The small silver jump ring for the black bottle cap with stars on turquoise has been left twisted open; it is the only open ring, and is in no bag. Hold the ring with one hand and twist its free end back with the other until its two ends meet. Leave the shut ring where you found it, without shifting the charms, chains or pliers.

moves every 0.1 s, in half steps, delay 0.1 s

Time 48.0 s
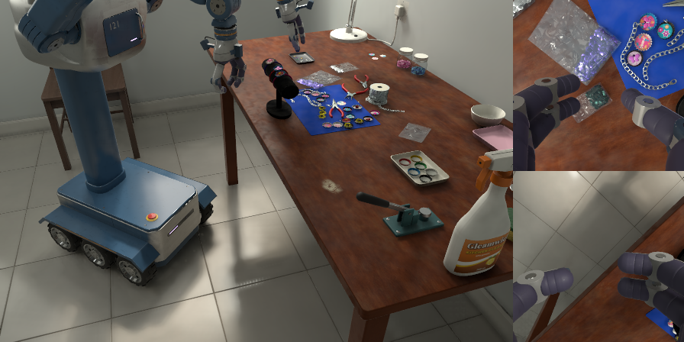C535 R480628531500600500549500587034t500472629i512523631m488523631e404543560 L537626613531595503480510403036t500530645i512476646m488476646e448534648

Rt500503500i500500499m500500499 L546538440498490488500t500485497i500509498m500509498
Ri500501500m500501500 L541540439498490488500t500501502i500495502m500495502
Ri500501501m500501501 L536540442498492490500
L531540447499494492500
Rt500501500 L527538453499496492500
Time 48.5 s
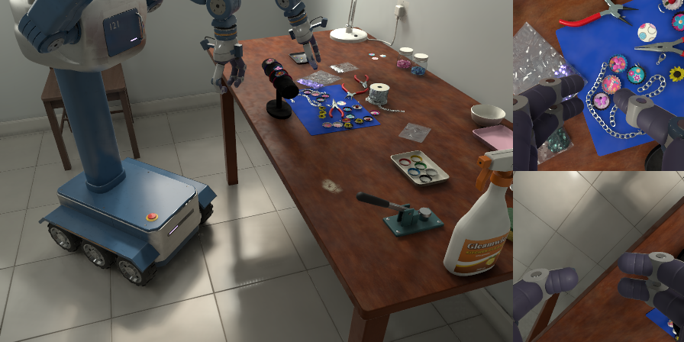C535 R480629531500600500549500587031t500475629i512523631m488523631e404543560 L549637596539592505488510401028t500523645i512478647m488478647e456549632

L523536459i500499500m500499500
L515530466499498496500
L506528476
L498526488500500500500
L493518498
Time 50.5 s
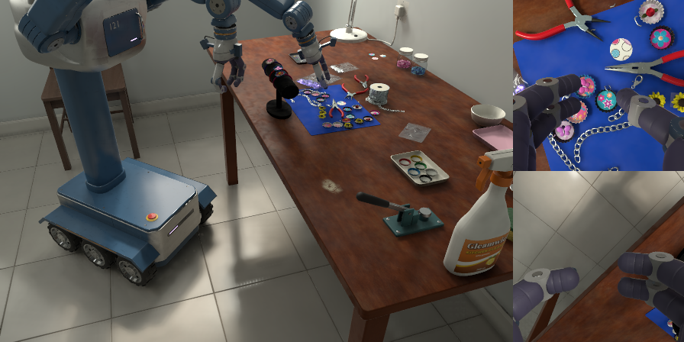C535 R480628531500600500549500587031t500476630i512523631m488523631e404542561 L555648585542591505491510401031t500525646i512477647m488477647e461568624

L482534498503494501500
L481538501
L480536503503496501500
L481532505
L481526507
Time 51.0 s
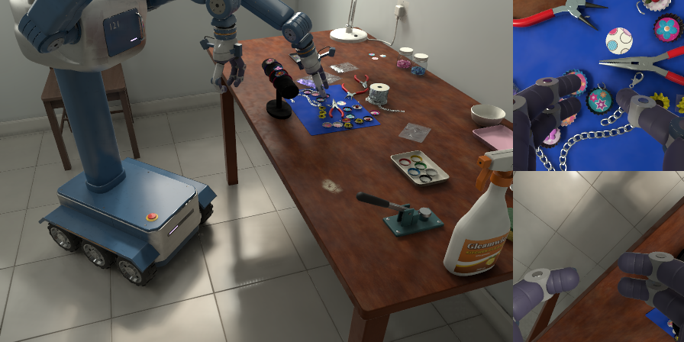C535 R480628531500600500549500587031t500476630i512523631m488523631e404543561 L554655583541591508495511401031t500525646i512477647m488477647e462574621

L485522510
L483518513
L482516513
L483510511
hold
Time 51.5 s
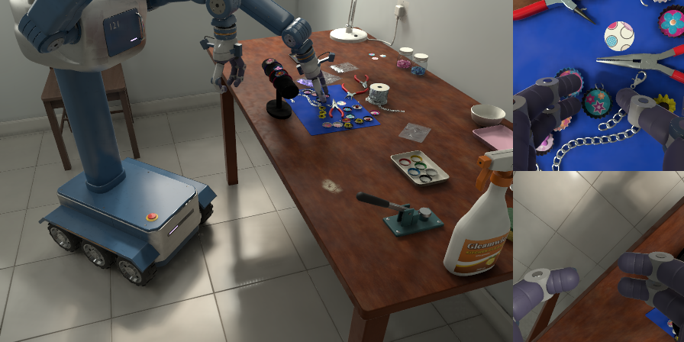C535 R480628531500600500549500587031t500476630i512523631m488523631e404543561 L555659583541591508495511401031t500525646i512477647m488477647e462577621

hold
L481506512
hold
L483506511501498497500
L483506511500498496500
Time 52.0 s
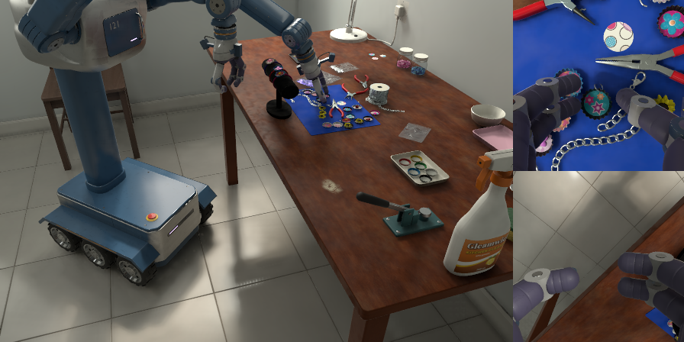C535 R480628531500600500549500587031t500476630i512523631m488523631e404543561 L555659583542591508495511401031t500525646i512477647m488477647e462577621

L483506511499500496500
L485506510
hold
L486504508503500501500
L485504506
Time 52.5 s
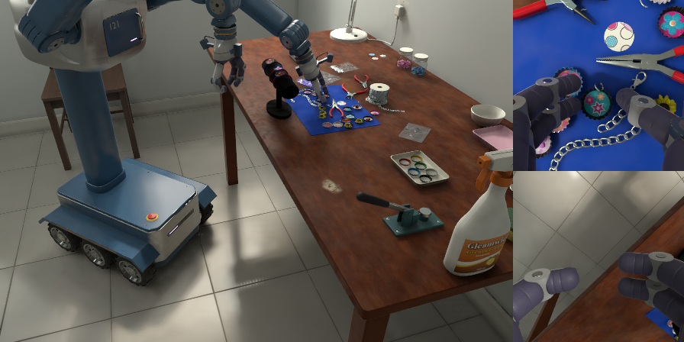C535 R480628531500600500549500587031t500476630i512523631m488523631e404543561 L555660583544589507496510401031t500525646i512477647m488477647e462575621

hold
L483504506
L483504506
hold
hold
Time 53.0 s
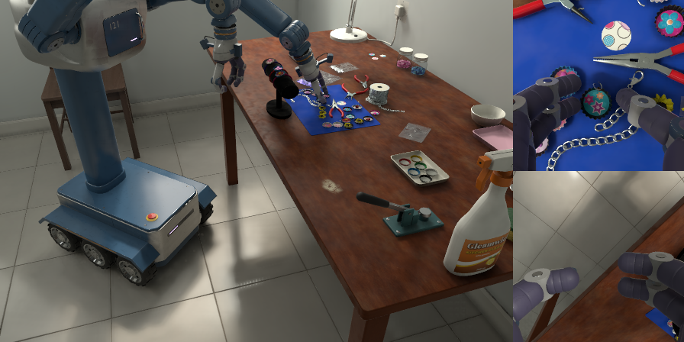C535 R480628531500600500549500587031t500476630i512523631m488523631e404543561 L554660582544589508496511401031t500525646i512477647m488477647e462575620

hold
L485506510
hold
L485506510
hold
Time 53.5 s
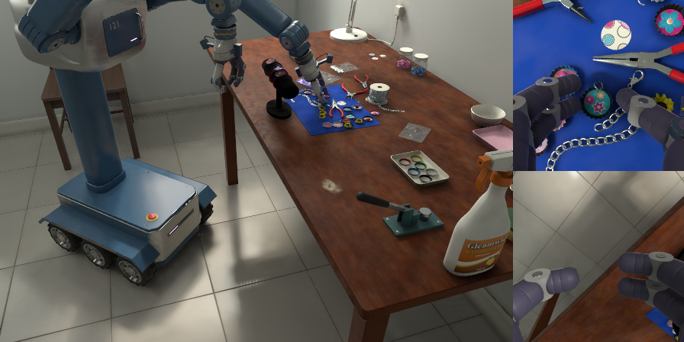C535 R480628531500600500549500587031t500476630i512523631m488523631e404543561 L554660582544589507496511401031t500525646i512477647m488477647e462576620

hold
hold
hold
L485506510
hold
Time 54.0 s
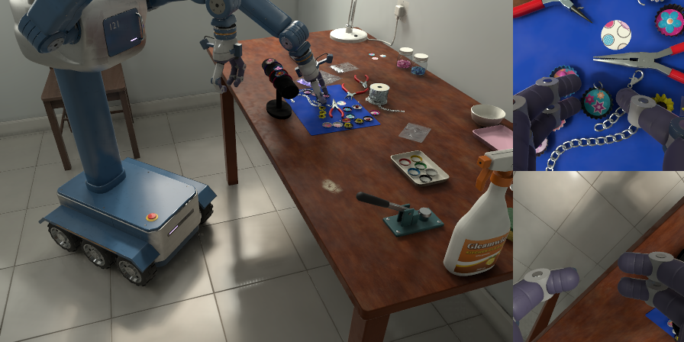C535 R480628531500600500549500587031t500476630i512523631m488523631e404543561 L554660582544589507496510401031t500525646i512477647m488477647e462575620

hold
hold
L485508510
Lt500496500i500504500m500504500
Lt500497499i500503499m500503499
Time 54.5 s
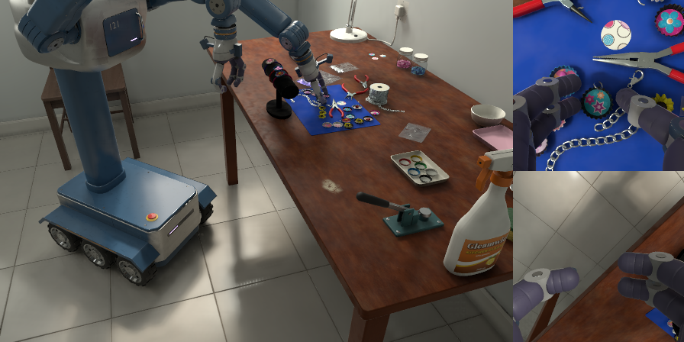C535 R480628531500600500549500587031t500476630i512523631m488523631e404543561 L554660582544589507496510401031t500525645i512477647m488477647e462575620

Lt500495499i500504499m500504499
Lt500496499i500503499m500505499
L485506510
Li500502500
Lt500498500i500502500
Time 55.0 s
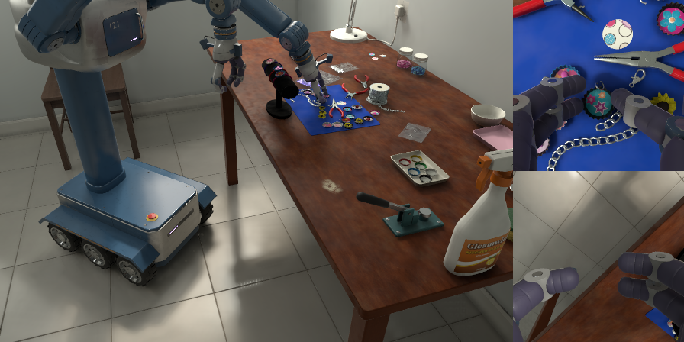C535 R479628531500600500549500587031t500476630i512523631m488523631e404543561 L554660583544589508495511401022t500520645i512481646m488479646e462575620

hold
Lm500504500
Lt500498500i500501500
Lt500498499i500501500m500505499
hold
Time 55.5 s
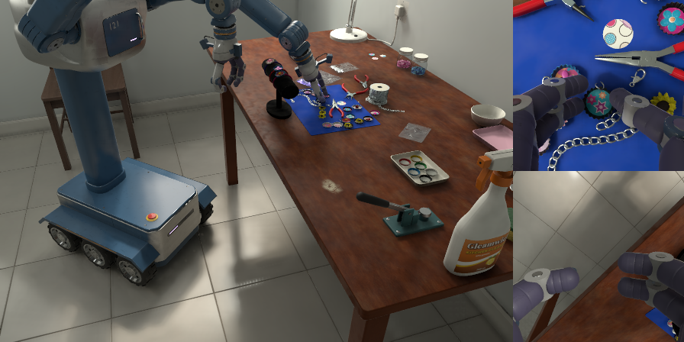C535 R479628531500600500549500587031t500476630i512523631m488523631e404543561 L554660583544589508495511401020t500518645i512483646m488480647e461575620

Lt500499500m500504499
hold
Lt500501501i500499501m500503500
hold
Lm500502500
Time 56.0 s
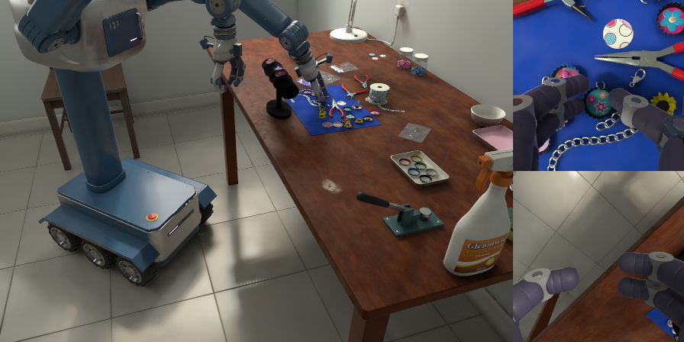C535 R479628531500600500549500587031t500476630i512523631m488523631e404543561 L554660583544589508496511401019t500518645i512483646m488480647e461575620

hold
Lt500501500
hold
hold
hold
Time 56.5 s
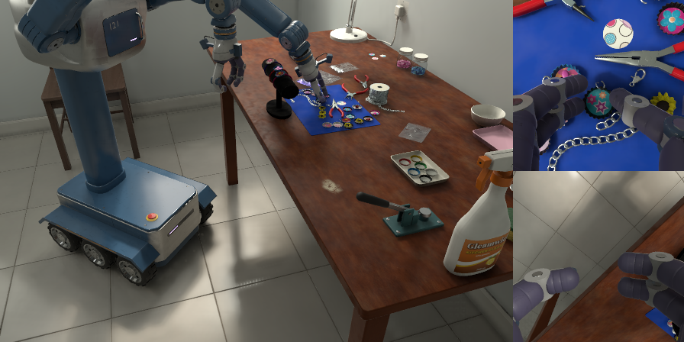C535 R479628531500600500549500587031t500476630i512523631m488523631e404543561 L554660583544589508496511401020t500519645i512482647m488480647e461575620

hold
hold
L488504509
L488500509i500499500
L488496507
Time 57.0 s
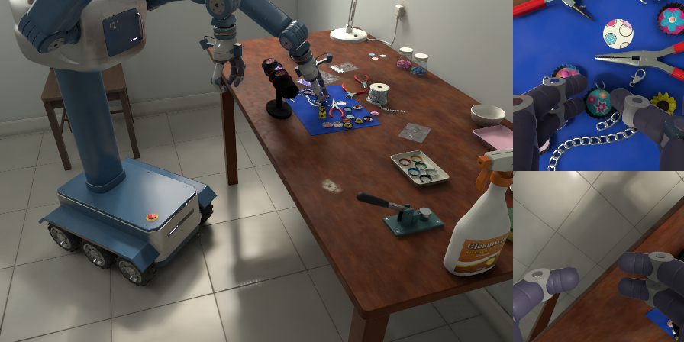C535 R479628531500600500549500587031t500476630i512523631m488523631e404543561 L554660583544589508496511401020t500519645i512482647m488480647e462575620

hold
hold
Lt500502501i500499500m500499500
hold
L486502509
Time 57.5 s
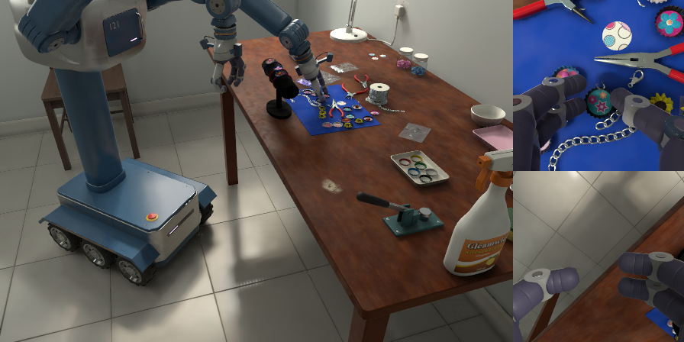C535 R480628531500600500549500587031t500476630i512523631m488523631e404543561 L554659582544589508496511401021t500520645i512481647m488481647e461575620

L486494509
L486484509501502502500
L486482509498510505500
L486486509496520512500
L488488509495526515500
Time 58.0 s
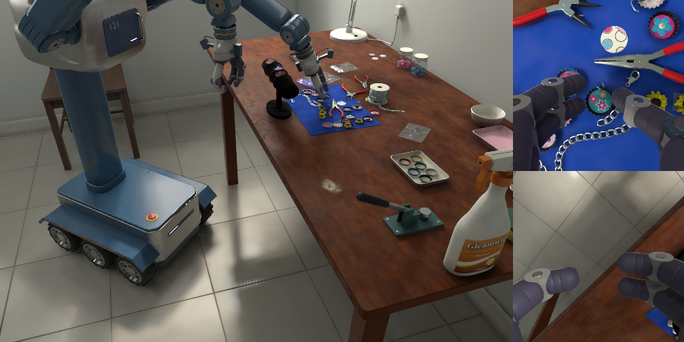C535 R480628531500600500549500587031t500476630i512523631m488523631e404543561 L554656582543590504491509401023t500521646i512481647m488481647e461572621

L486490509495528515500
L485498510497518510500
hold
L482506509501500504500
hold
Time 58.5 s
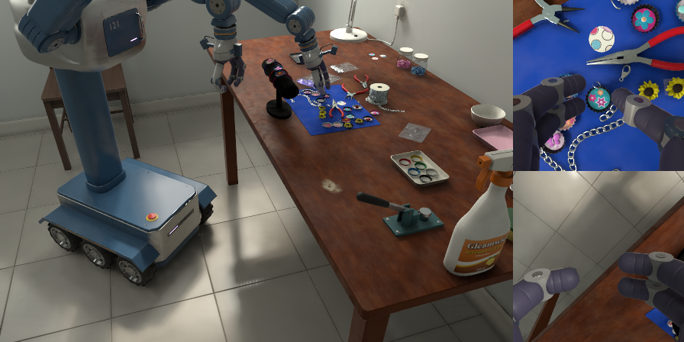C535 R480628531500600500549500587031t500476630i512523631m488523631e404543561 L555653582536593495475505403023t500521646i512481647m488481647e463571625

hold
hold
Lt500508502i500492502m500492502
Lt500525505i500475505m500475505
Lt500537504i500464503m500464503
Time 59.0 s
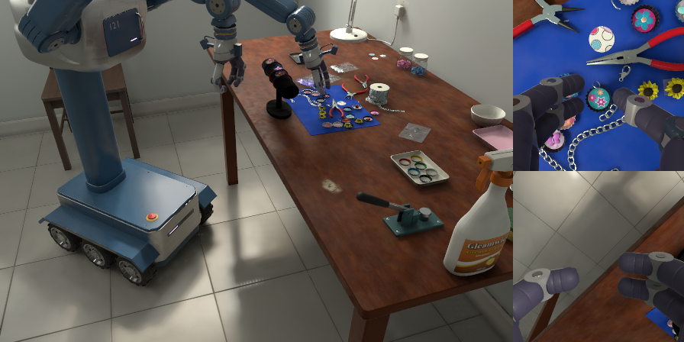C535 R480628531500600500549500587031t500476630i512523631m488523631e404543561 L555653582535593496475505403030t500524647i512477648m488477648e463572625

Lt500543499i500462500m500464501
Lt500531496i500467496m500471497
Li500479496m500478496
Lt500509497i500488497m500486496
Lt500505498i500495498
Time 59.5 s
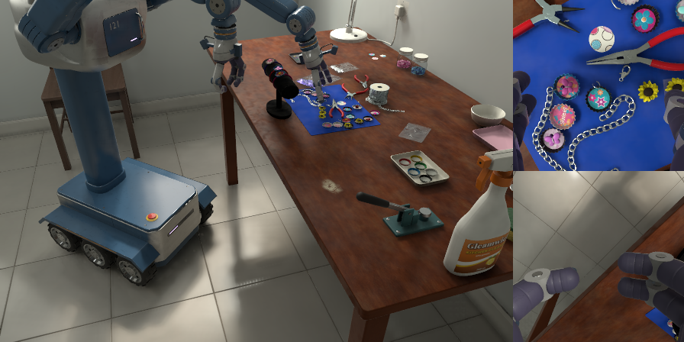C535 R480628531500600500549500587031t500476630i512523631m488523631e404543561 L555653582535593496475505403124t500571647i512430648m488431649e463572625

Lt500497499i500503499m500503499
Lt500489499i500511499m500511499
Lt500489499
Lt500490499i500510499m500510499
Lt500493500i500511500m500511500
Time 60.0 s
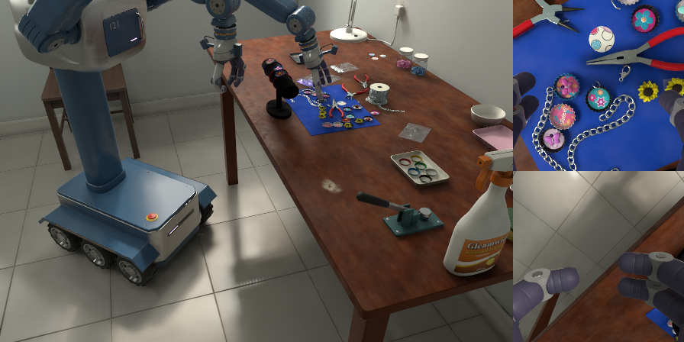C535 R480628531500600500549500587031t500476630i512523631m488523631e404543561 L555653582535593496475505403108t500563646i512438647m488438647e463572625

Lt500494500i500512500m500512500
Lt500495500i500512500m500512500
Lt500494500i500512498m500512498
Lt500493500i500512493m500512493
Lt500492500i500513488m500513488
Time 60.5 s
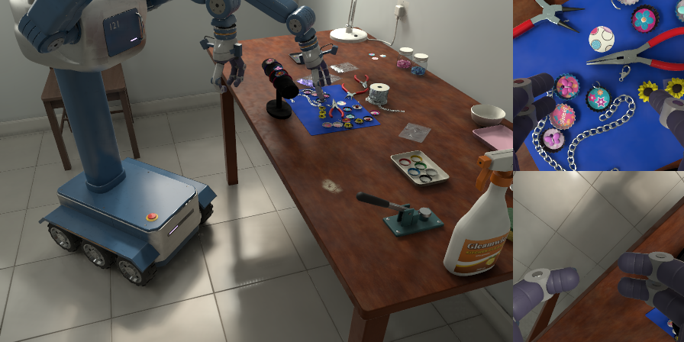C535 R480628531500600500549500587031t500476630i512523631m488523631e404543561 L555653582535593496475505403082t500554646i512455646m488455646e463572625

Lt500491498i500512486m500512486
Lt500491495i500511490m500511490
Lt500491491i500510495m500510495
Lt500490488i500509498m500509498
Lt500488489i500505500m500505500
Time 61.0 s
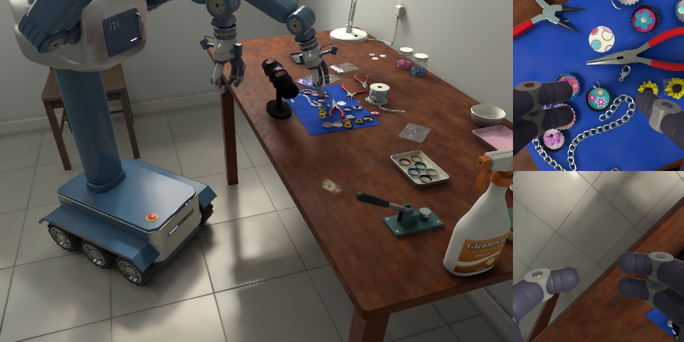C535 R480628531500600500549500587031t500476630i512523631m488523631e404543561 L555653582535593496475505403049t500540639i512473631m488473631e463572625

Lt500490492i500505500m500505500
Lt500492496
Lt500494499i500502500m500502500
Lt500495500
Lt500496500
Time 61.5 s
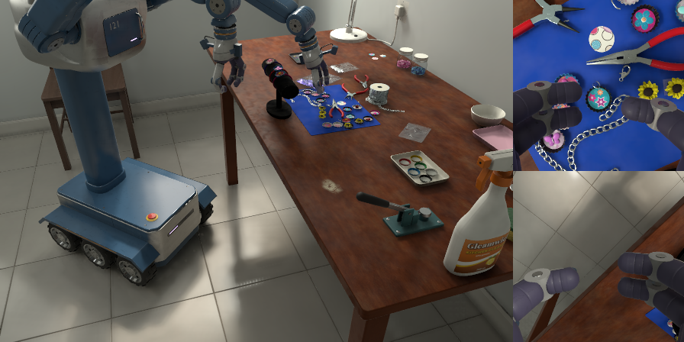C535 R480628531500600500549500587031t500476630i512523631m488523631e404543561 L555653582535593496475505403030t500526629i512479631m488479631e463572625

Lt500494498i500503498m500503498
Lt500498499i500502499m500502499
Lt500495498i500505498m500505498
Lt500500501i500498501m500499501
Li500498501m500498501
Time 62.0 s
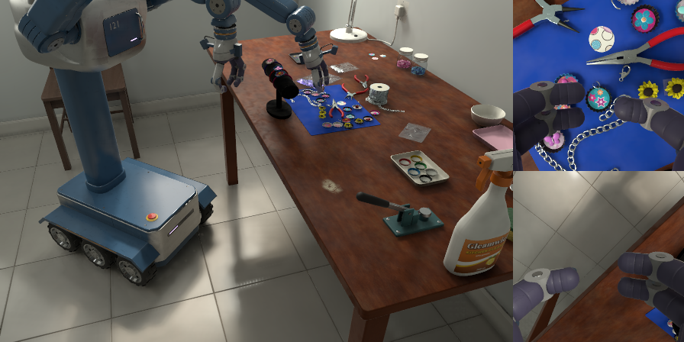C535 R480628531500600500549500587031t500476630i512523631m488523631e404543561 L555653582535593496475505403021t500520628i512482629m488482629e463572625

hold
hold
hold
hold
hold
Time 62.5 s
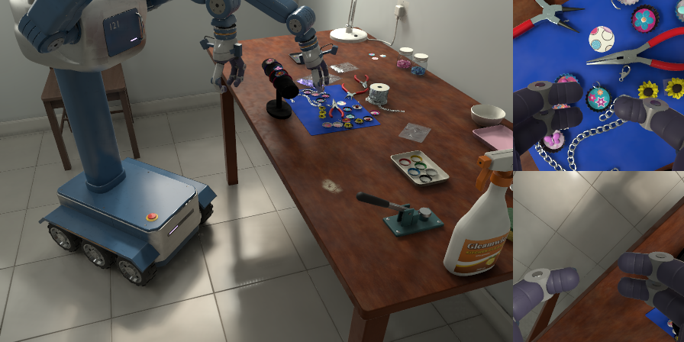C535 R480628531500600500549500587031t500476630i512523631m488523631e404543561 L555653582535593496475505403024t500521629i512480630m488480630e463572625

hold
hold
hold
hold
hold
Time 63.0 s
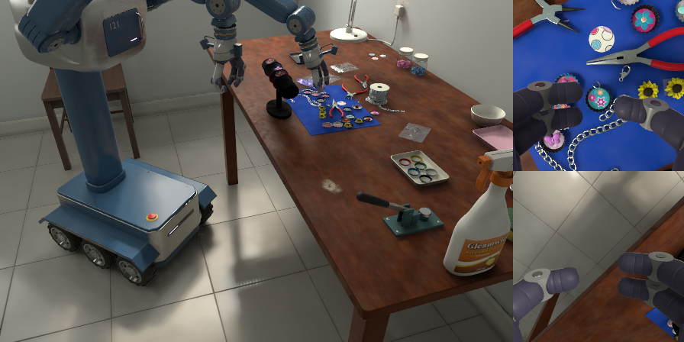C535 R480628531500600500549500587031t500476630i512523631m488523631e404543561 L555653582535593496475505403024t500521629i512480630m488480630e463572625

hold
L483516511
L483526511
L483532511
L482532509
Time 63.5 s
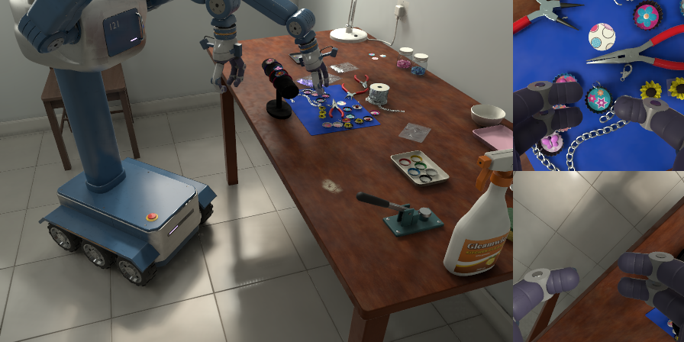C535 R480628531500600500549500587031t500476630i512523631m488523631e404543561 L555655582535593496475505403024t500521629i512480630m488480630e464573625

L480532510
L480528510
L483522511
L483518511
L483516511
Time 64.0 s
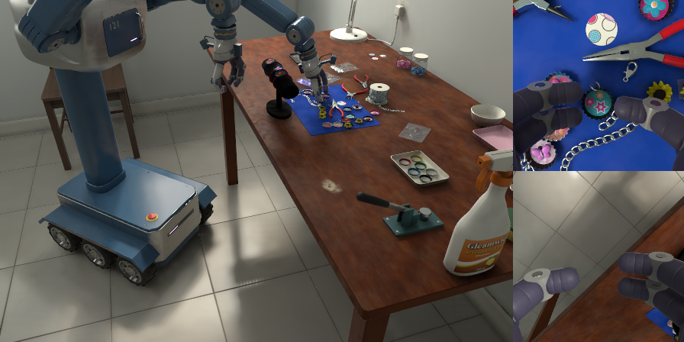C535 R480628531500600500549500587031t500476630i512523631m488523631e404543561 L554661582535593496475505403024t500521629i512480630m488480630e464576624

hold
L483510511
hold
hold
L480506510
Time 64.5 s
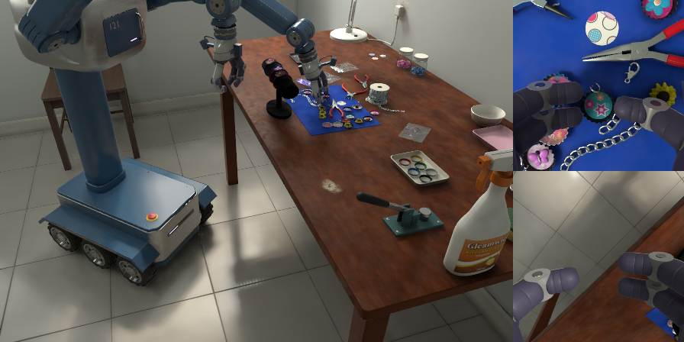C535 R480628531500600500549500587031t500476630i512523631m488523631e404543561 L555662582535593496475505403024t500521629i512480630m488480630e465577624

hold
L480506510502496499500
L480508510501492497500
L480510510502494499500
L481512512
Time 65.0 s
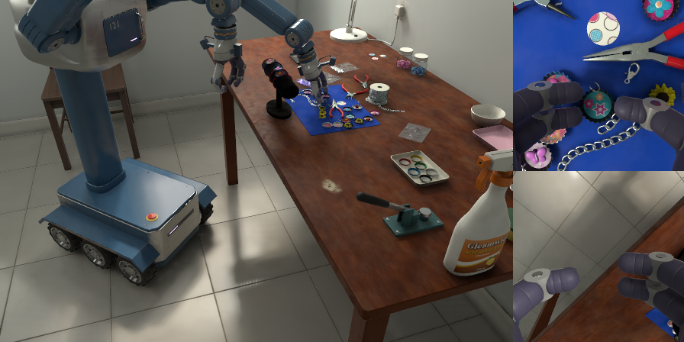C535 R480628531500600500549500587031t500476630i512523631m488523631e404543561 L554662582537593497479505402024t500521629i512480630m488480630e464576624

L483510511
L483510511
hold
hold
hold
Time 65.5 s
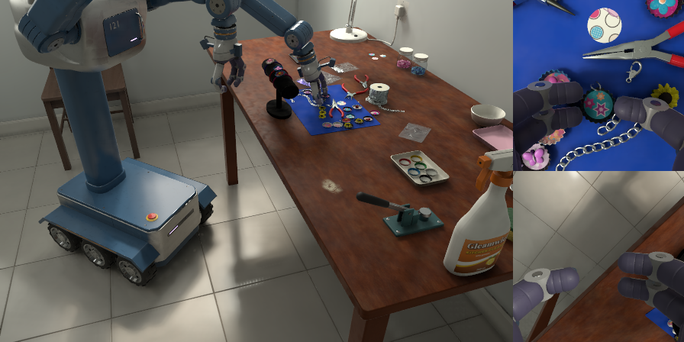C535 R480628531500600500549500587031t500476630i512523631m488523631e404543561 L554663582537593497479505402024t500521629i512480630m488480630e464577623

hold
hold
L485504510
hold
L483504511
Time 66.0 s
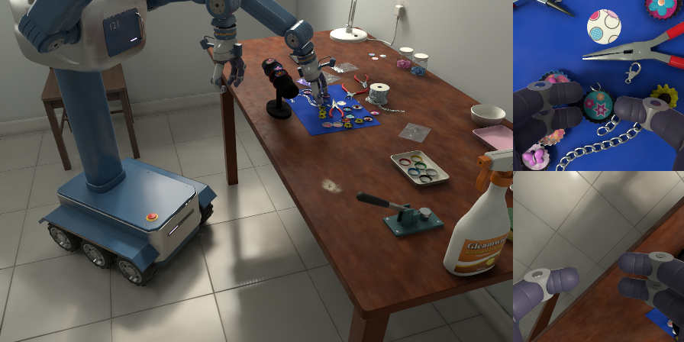C535 R480628531500600500549500587031t500476630i512523631m488523631e404543561 L555663582537593497479505402024t500521629i512480630m488480630e464577623

hold
hold
L480508510
hold
L483510511
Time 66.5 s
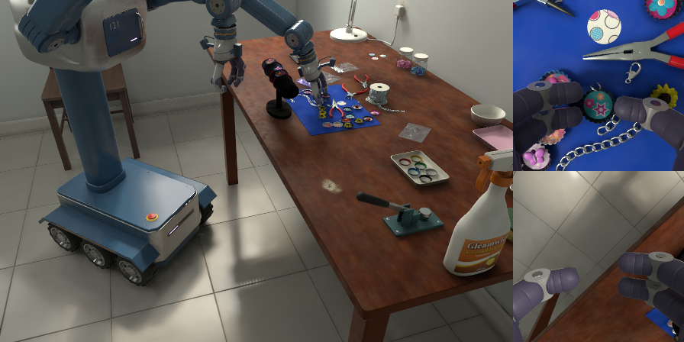C535 R480628531500600500549500587031t500476630i512523631m488523631e404543561 L554663582537593497479505402024t500521629i512480630m488480630e464577623

hold
L483508511
hold
hold
hold
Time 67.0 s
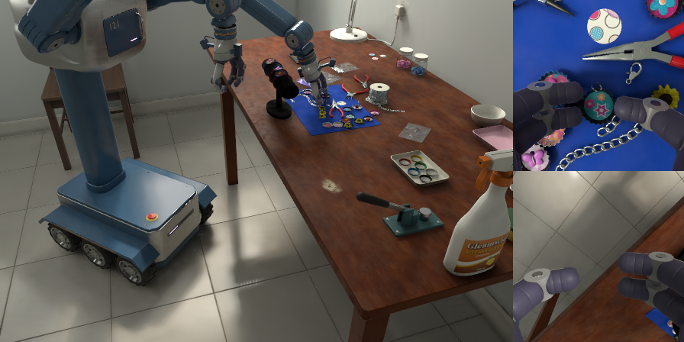C535 R480628531500600500549500587031t500476630i512523631m488523631e404543561 L555663582537593497479505402024t500521629i512480630m488480630e464577623

hold
hold
hold
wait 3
Lt500496500i500504500m500504500
Lt500498500i500501500m500501500
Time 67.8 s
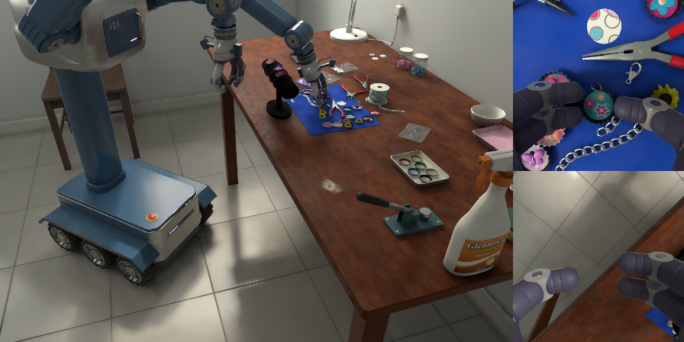C535 R480628531500600500549500587031t500476630i512523631m488523631e404543561 L555663582537593497479505402024t500521629i512480630m488480630e464577623

Lt500499500i500504500
Lt500499499i500500499m500502499
Lt500497498i500501499m500503498
hold
Li500501500
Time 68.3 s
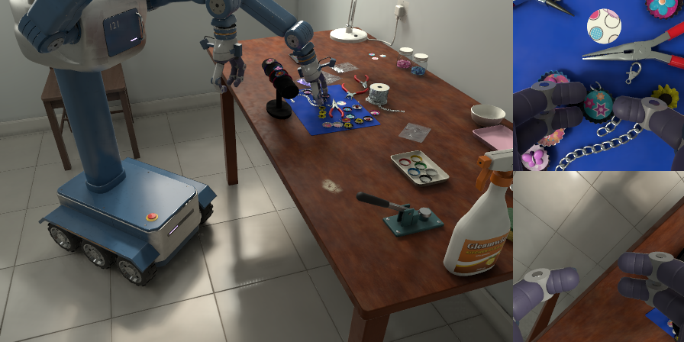C535 R480628531500600500549500587031t500476630i512523631m488523631e404543561 L555663582537593497479505402022t500520629i512483630m488480631e464577623

Lt500497499m500504499
hold
hold
Lt500496498i500501499m500505498
L483504511t500495498i500502499m500506498
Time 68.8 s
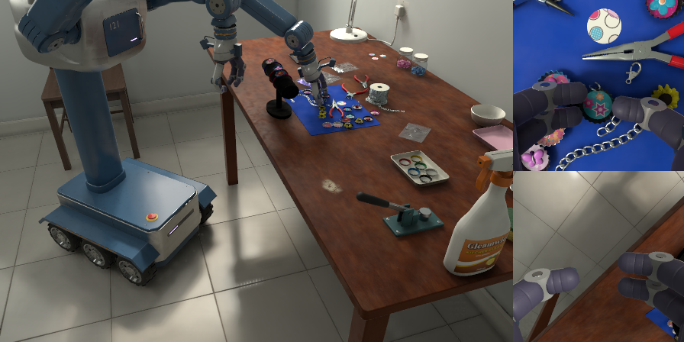C535 R480628531500600500549500587031t500476630i512523631m488523631e404543561 L554663582537593497479505402021t500520629i512483630m488480631e464577623

L483502511
L483500511
L481500512m500507497
L480500510
L482500509
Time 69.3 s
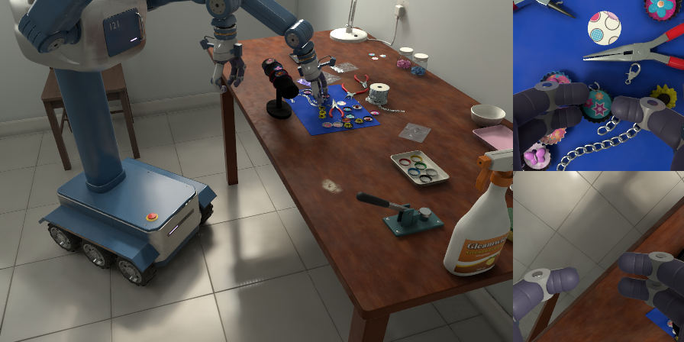C535 R480628531500600500549500587031t500476630i512523631m488523631e404543561 L554662582537593497479505402020t500519629i512485629m488479631e464577624

L484500508
L483500511
L481500512
hold
hold
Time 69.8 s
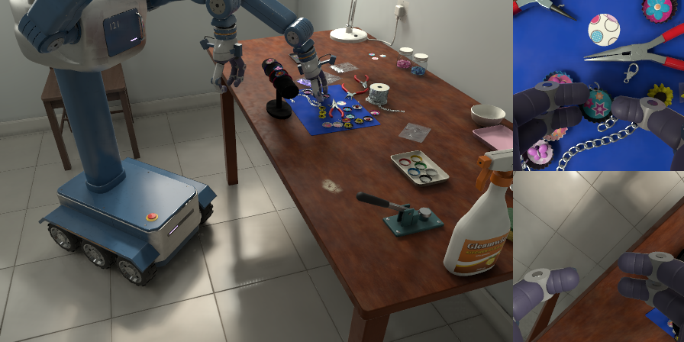C535 R480628531500600500549500587031t500476630i512523631m488523631e404543561 L554661582537593497479505402020t500519629i512485629m488479631e464575624

hold
L485504510
L485500510
L483498511
L481498512
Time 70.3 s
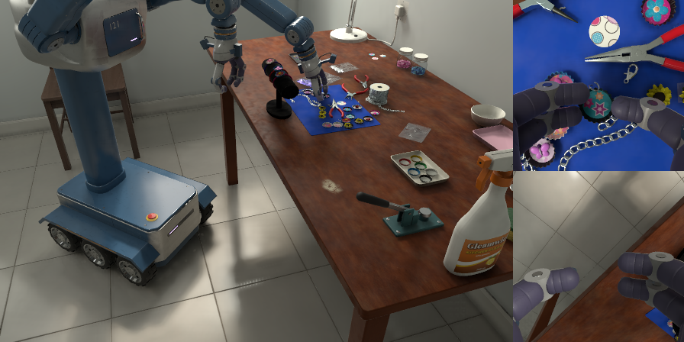C535 R480628531500600500549500587031t500476630i512523631m488523631e404543561 L555660582537593497479505402020t500519629i512485629m488479631e464575624

L482498513
L482496513
L482496515502498499500
L482494515
L483494513500500500500
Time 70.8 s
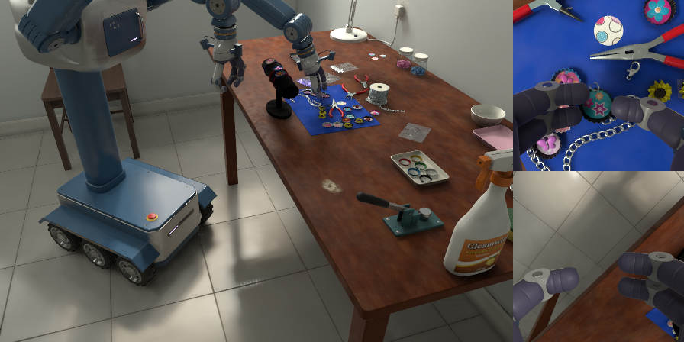C535 R480628531500600500549500587031t500476630i512523631m488523631e404543561 L554658583538593498480506402020t500519629i512485629m488479631e463572624

L485496512
L489496511
L490496508
hold
hold
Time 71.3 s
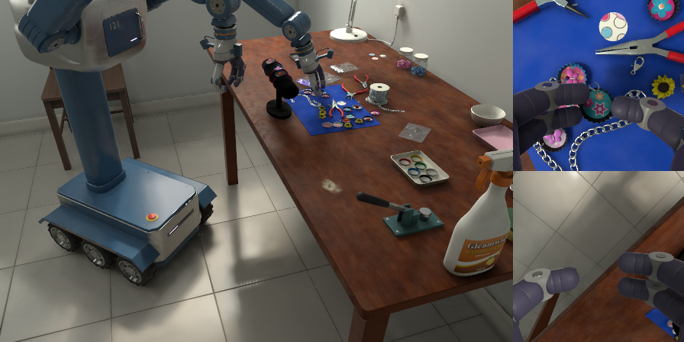C535 R480628531500600500549500587031t500476630i512523631m488523631e404543561 L553657585537593497479505402020t500519629i512485629m488479631e462569625

hold
R495500504504500499500 L489494511500498500500
R493502503506502500500 L487490518500494500500
R491504504511504500500 L486484525501490502500
R491504504515506501500 L483482528500488504500
R493508503520506501500 L477480536500484506500
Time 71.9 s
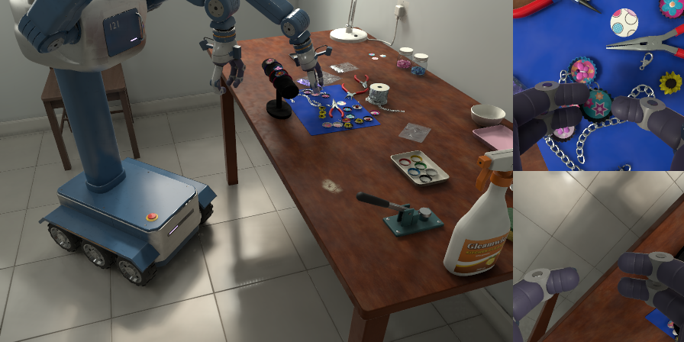C535 R479629531500600505551496586031t500476630i512523631m488523631e404543559 L551655588536593499484506401020t500519629i512485629m488479631e462566626

R490510502522508500500 L476478543500480506500
R488512502526510501500 L472476551499478509500
R488512502530512499500 L468474557500476511500
R489516504532512499500 L464478558498474511500
R489516504532514499500 L463484559499472513500
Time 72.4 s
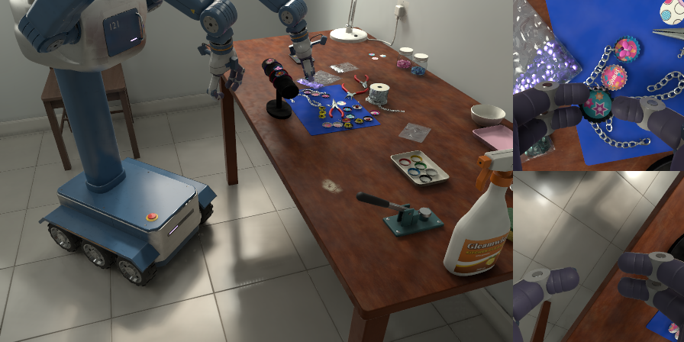C535 R478632532501596528558477578031t500476630i512523631m488523631e404545549 L545650600529596505502504400020t500519629i512485629m488479631e460557632

R488516502532514499500 L460488558499472513500
R488514502532514499500 L458492559497472514500
R489516504532514499500 L453496556497472514500
R489516504529516498500 L450498553497474514500
R491516504529516498500 L444498549495474515500
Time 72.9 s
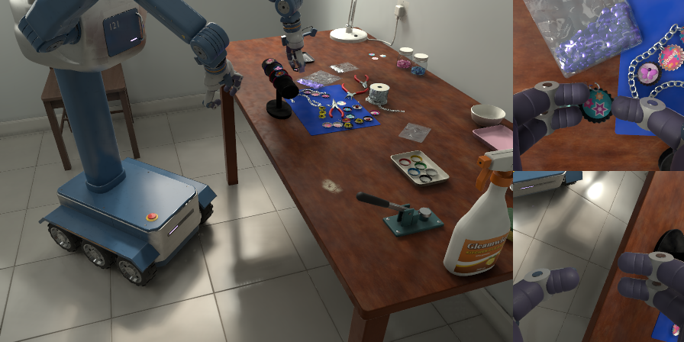C535 R476637533507585553567457560031t500476630i512523631m488523631e403549538 L535648614515599507526503404020t500519629i512485629m488479631e459549641

R491514504529516498500 L442498544493472515500
R491516505529518498500 L438500539493472515500
R491516505530518495500 L434502534493472515500
R493516505528518496500 L432502524492474514500
R494516507528518496500 L431500515490474514500
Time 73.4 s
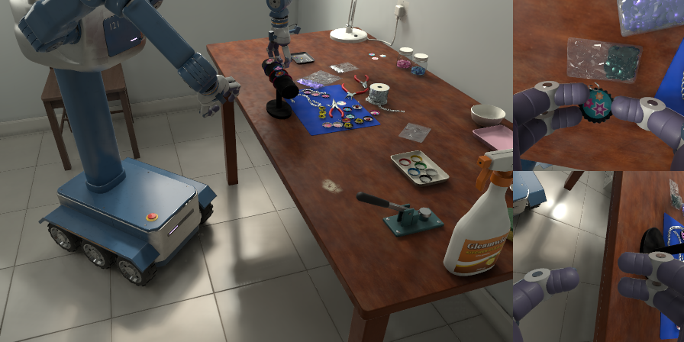C535 R475641534519568571573442536030t500476630i512523631m488523631e402554529 L519649623501600502549501413020t500519629i512485629m488479631e456542653

R494518507528520496500 L430500507490472514500t500496499m500508496
R496516506526520496500 L432502500490472514500
R496516506526522495500 L432504489489472515500
R497516508526522495500 L435504480488472513500
R497518508526522495500 L439502470487472511500
